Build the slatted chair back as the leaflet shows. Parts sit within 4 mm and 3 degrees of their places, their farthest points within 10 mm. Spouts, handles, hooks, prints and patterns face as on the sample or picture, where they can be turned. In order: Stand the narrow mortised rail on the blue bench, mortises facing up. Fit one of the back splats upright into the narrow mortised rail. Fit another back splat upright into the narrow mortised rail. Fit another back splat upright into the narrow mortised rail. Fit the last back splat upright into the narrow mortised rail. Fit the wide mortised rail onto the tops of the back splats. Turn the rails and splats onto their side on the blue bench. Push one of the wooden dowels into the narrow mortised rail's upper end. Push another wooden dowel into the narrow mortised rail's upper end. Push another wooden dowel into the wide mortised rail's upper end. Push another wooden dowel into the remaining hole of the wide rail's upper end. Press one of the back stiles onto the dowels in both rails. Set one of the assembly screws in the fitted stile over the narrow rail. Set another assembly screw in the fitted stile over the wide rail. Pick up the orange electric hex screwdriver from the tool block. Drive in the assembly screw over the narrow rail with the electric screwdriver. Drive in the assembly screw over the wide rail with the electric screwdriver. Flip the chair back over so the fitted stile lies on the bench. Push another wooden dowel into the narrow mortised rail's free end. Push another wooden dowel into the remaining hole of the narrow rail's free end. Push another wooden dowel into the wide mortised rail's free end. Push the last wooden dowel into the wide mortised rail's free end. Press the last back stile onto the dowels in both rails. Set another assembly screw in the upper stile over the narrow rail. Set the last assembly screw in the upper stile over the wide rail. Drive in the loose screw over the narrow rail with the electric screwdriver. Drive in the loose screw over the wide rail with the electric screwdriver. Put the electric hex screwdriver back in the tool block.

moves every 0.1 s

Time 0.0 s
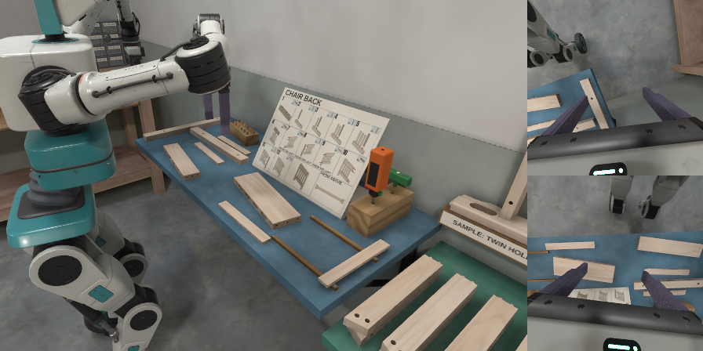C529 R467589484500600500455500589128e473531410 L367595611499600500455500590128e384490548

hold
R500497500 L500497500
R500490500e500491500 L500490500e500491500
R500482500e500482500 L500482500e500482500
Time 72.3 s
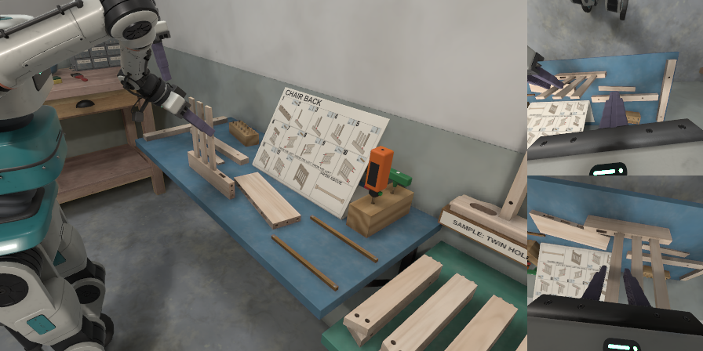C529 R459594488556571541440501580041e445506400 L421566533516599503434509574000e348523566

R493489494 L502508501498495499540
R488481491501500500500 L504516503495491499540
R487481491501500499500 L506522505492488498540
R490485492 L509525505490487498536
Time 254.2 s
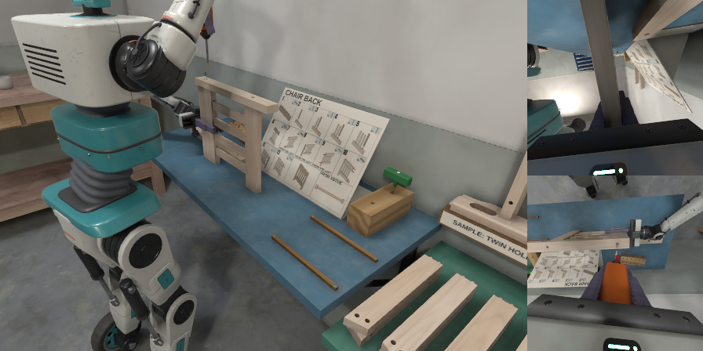C529 R457530535521597511456499590042e480478464 L462606521561500421579500561020e359564570

R493507497
R498506499
R500505500
R500503500
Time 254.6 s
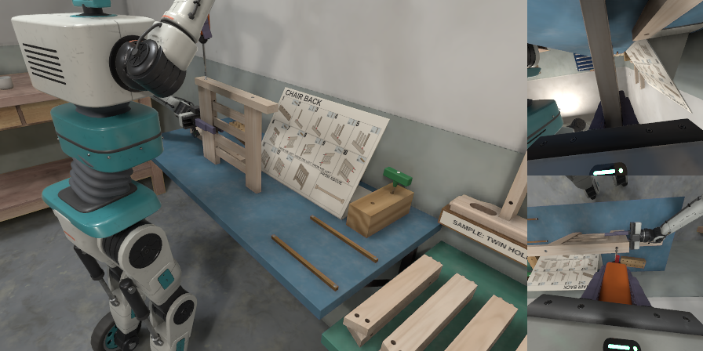C529 R455533535521597511456499590042e481478464 L462606521561500421579500561020e359564570

R499502500
R499501501
R499500500
hold
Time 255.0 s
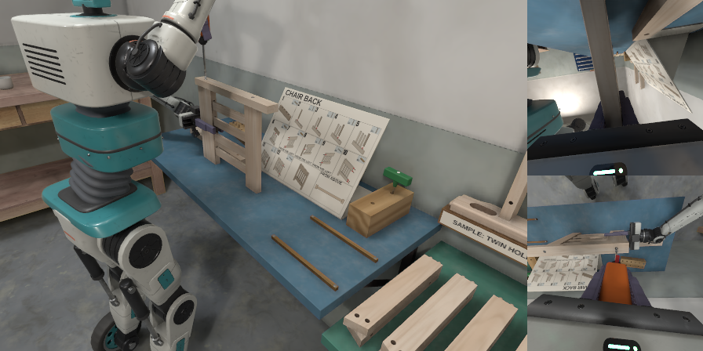C529 R455534535521597511456500590042e481478465 L462606521561500421579500561020e359564570

R500499498
R502499498
hold
R502499501
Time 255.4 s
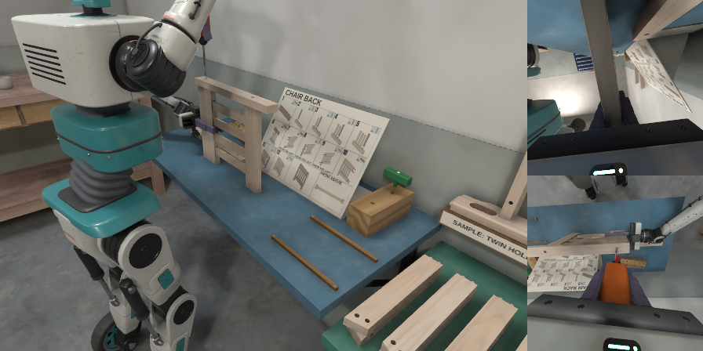C529 R455534534521597511456499590042e482478464 L462606521561500421579500561020e359564570

R501499502
R500500502
R499500500500500499500
R499501499
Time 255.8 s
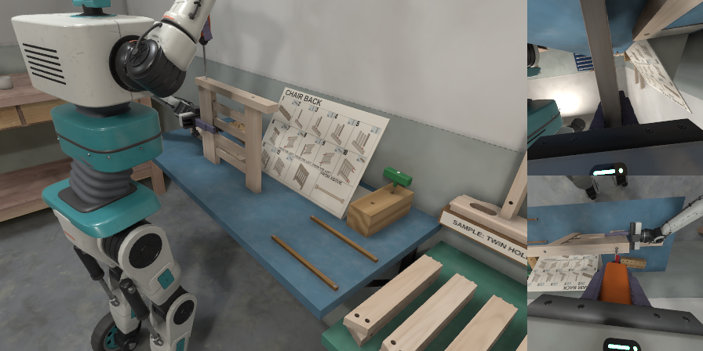C529 R455534535521597511456500590042e481479465 L462606521561500421579500561020e359564570

R499502499
R500503500
R500505500
R500507500
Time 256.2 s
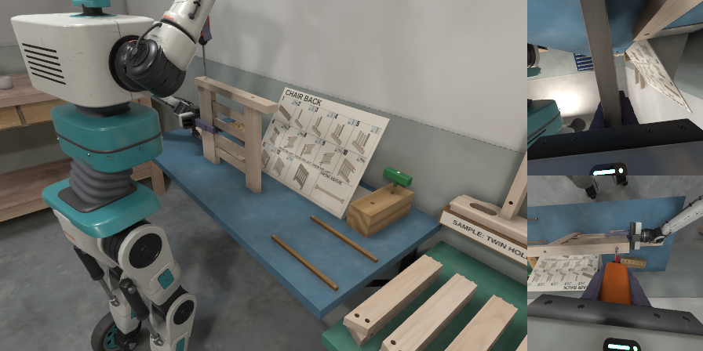C529 R455534534522597511456500590042e481478465 L462606521561500421579500561020e359564570

R501508500
hold
R501508501
hold
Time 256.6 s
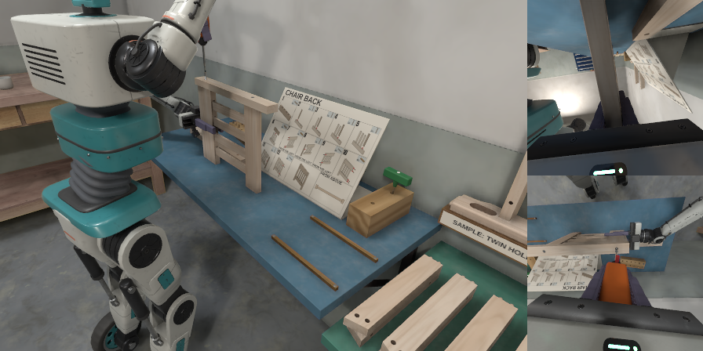C529 R455535534521597512455499589042e482479464 L462606521561500421579500561020e359564570

hold
hold
hold
R501508500
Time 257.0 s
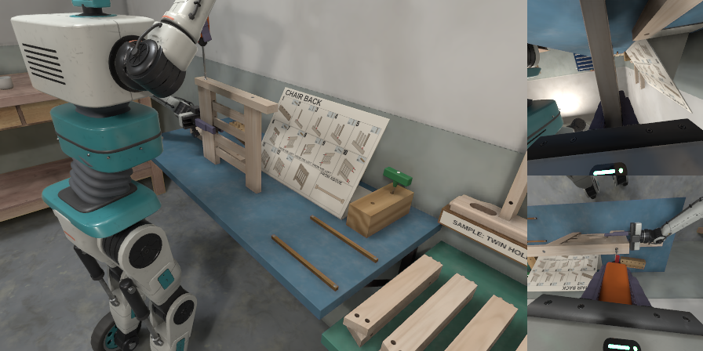C529 R455535534521597511455500589042e481479465 L462606521561500421579500561020e359564570

R500510499
hold
R501510500
hold
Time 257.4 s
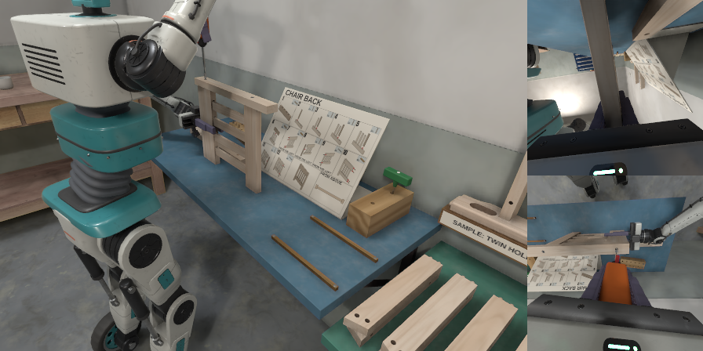C529 R454536534522597512455499589042e482479464 L462606521561500421579500561020e359564570

hold
R501509501
R501509500
R501509500
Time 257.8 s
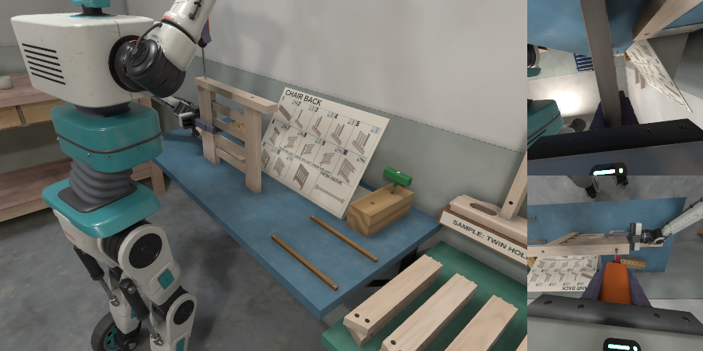C529 R454536534522597512455499589042e482479465 L462606521561500421579500561020e359564570

hold
hold
R501508500
R501508500
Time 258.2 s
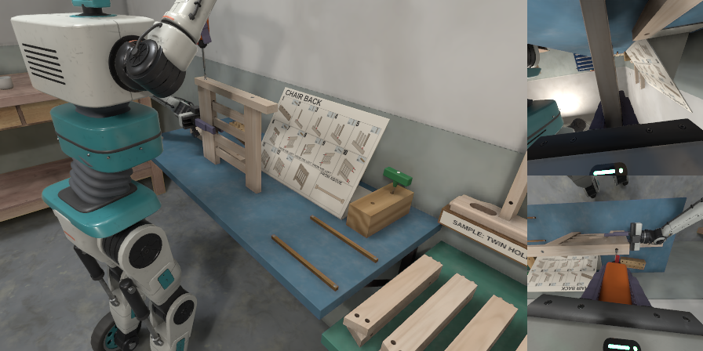C529 R454537534522597512454499589042e482479465 L462606521561500421579500561020e359564570

R501508500
hold
R501508500
hold
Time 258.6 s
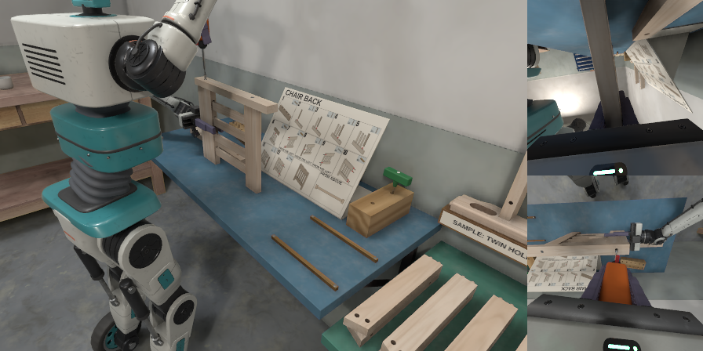C529 R454537534522597512454499589042e482479465 L462606521561500421579500561020e359564570

hold
R501507500
R501507500
hold
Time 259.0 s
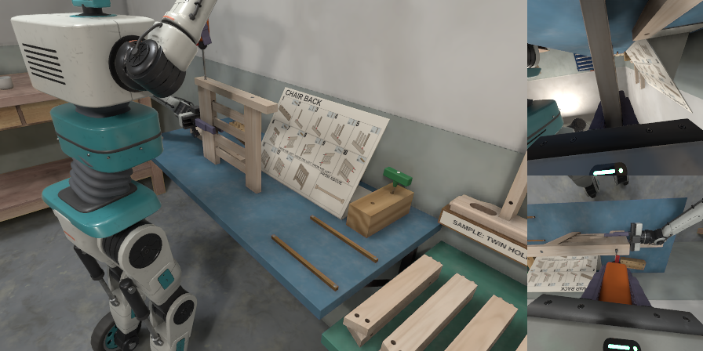C529 R454537534522597512454499589042e482479465 L462606521561500421579500561020e359564570

R501507500
hold
hold
R501506500
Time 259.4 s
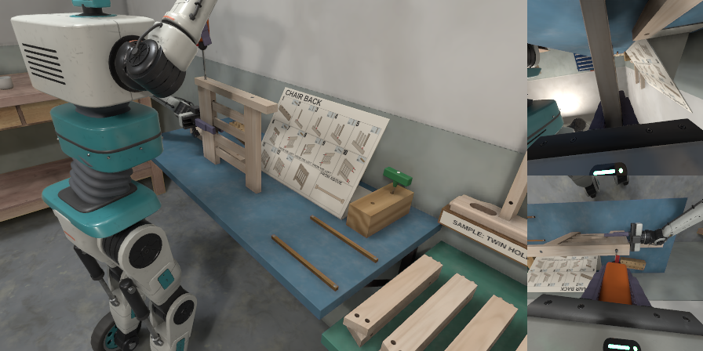C529 R454538534522597512454500589042e482479465 L462606521561500421579500561020e359564570

R501506500
R501506500
hold
R501506500
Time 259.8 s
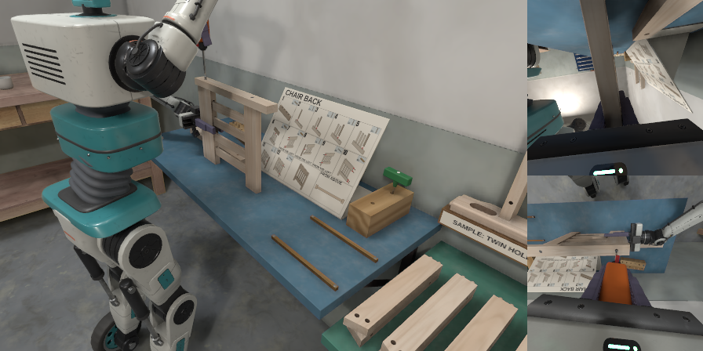C529 R455538534522597512454500589042e483480465 L462606521561500421579500561020e359564570

hold
hold
R501506500
hold
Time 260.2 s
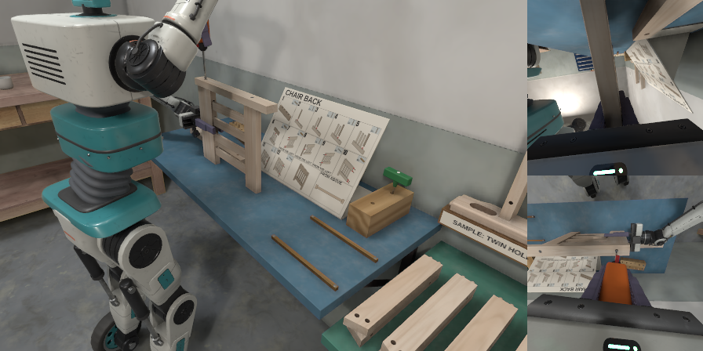C529 R455539534522597512454500589042e483480465 L462606521561500421579500561020e360564570

hold
hold
R501505500
R501505500
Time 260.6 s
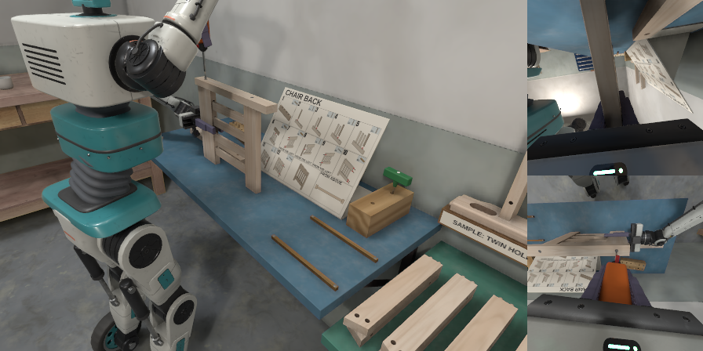C529 R455539534521597512453500588042e483480465 L462606521561500421579500561020e360564570

R501505500
hold
R501505500
hold
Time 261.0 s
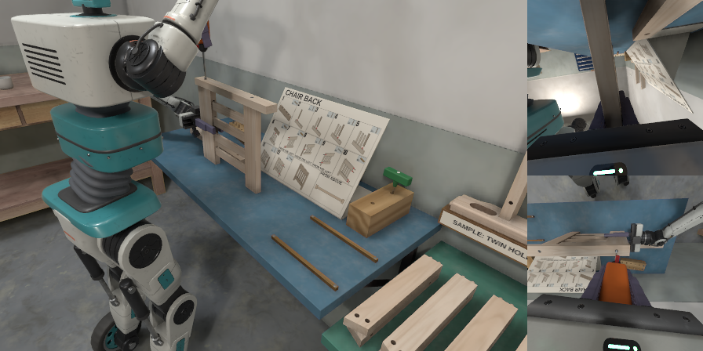C529 R455539534521597512453500588042e483480465 L462606521561500420580500561020e360564570

R501505500
hold
R501505500
hold
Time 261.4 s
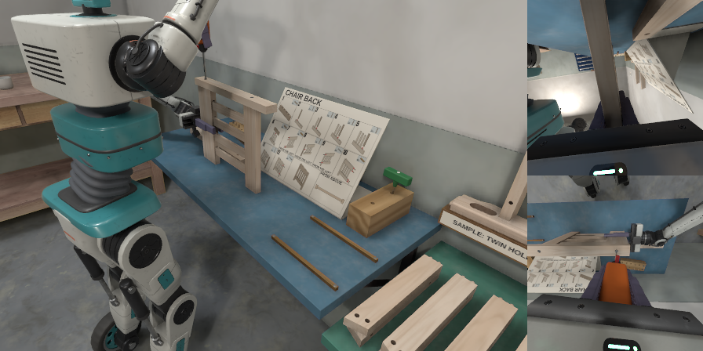C529 R455540534521597512453500588042e483480465 L462606521561500420580500561020e360564570

R501505500
hold
R501505500
R501506500
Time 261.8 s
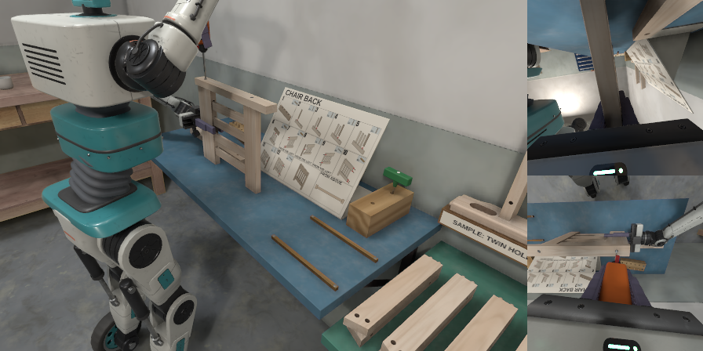C529 R455540534521597512453500588042e483480465 L462606521561500420580500561020e360564570

hold
hold
R502506500
hold
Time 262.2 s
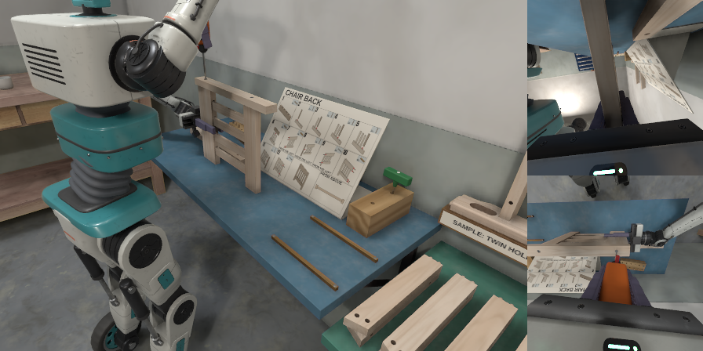C529 R455540534521597512453500588042e483480465 L462606521561500420580500561020e360564570

hold
R501506500
hold
R501506500
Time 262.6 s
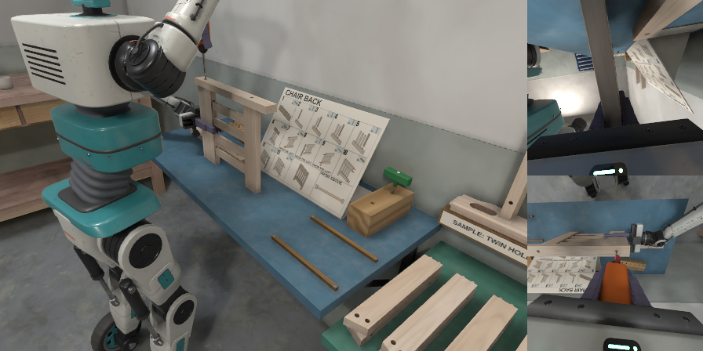C529 R455540534521597512453500588042e483480465 L462606521560500420580500560020e360564570

hold
R502506500
hold
R501507500e498499500
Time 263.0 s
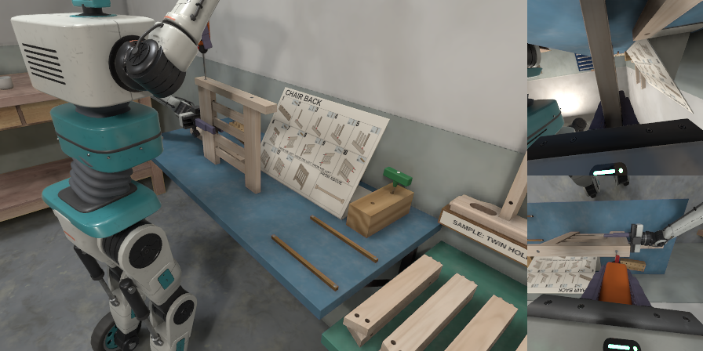C529 R455541534521597512453500588042e484480465 L462606521560500420580500560020e360564570

Re497499500
hold
R502507500
hold
hold
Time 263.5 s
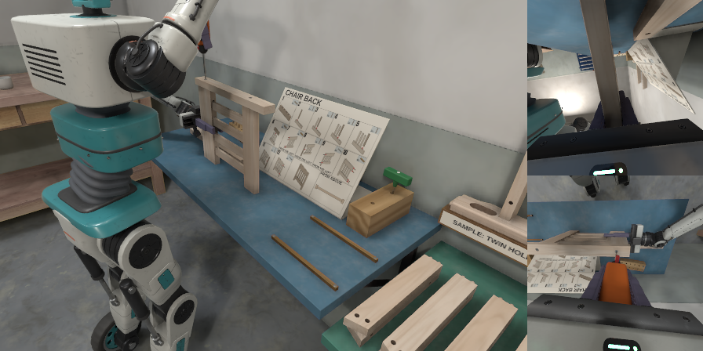C529 R455541534521597512452500588042e483480465 L462606521559500419581500559020e361564570

R502508500
hold
hold
R501509500
hold
hold
R502509500
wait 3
R501506500500501500500
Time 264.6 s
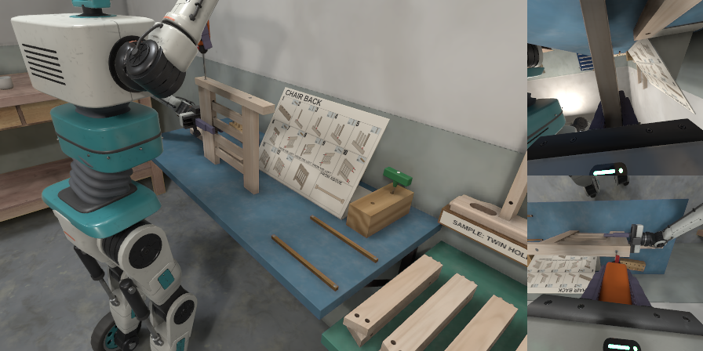C529 R455541534521597512453499588042e483480465 L462606521559500419581500559020e361564570

R501502501500498500500
R501500501500498500500 L502500501
R500499501500498500500
R500498500
